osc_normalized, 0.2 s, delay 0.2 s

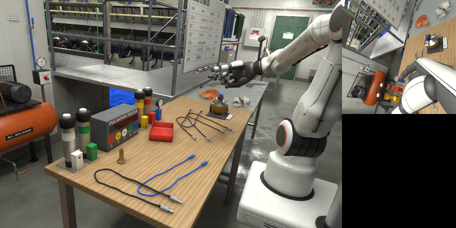R 448 -284 350, 88 42 -21, 31 -86 -41, 81, tips 21 -5 178, 22 133 178, 9 62 105, -14 57 94, -30 56 85. Base. Camera 157 779 531, 40 -85 -35, -89 -45 8

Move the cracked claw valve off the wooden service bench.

[0.187, 0.125, -0.087, -0.287, 0.226, 0.191, 0.09, 0.001, 0.054, 0.003, 0.000, -0.035, 0.001, 0.000, 0.000, 0.000, 0.000, 0.000, 0.000, 0.000, 0.000, 0.000, 0.000, 0.000, 0.000]
